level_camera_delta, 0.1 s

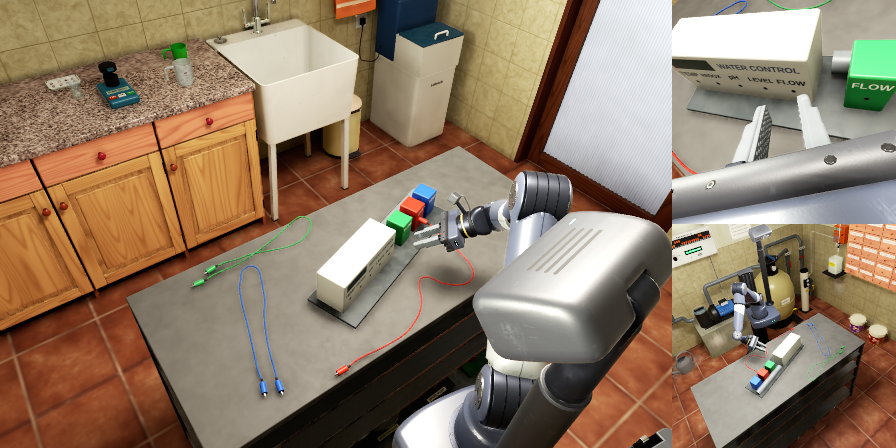R 250 948 945, -82 56 14, 18 0 98, 30. Base. Camera 1929, 2 69 73, 100 -2 0

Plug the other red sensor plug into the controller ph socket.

R476496448500482499500 B500500500
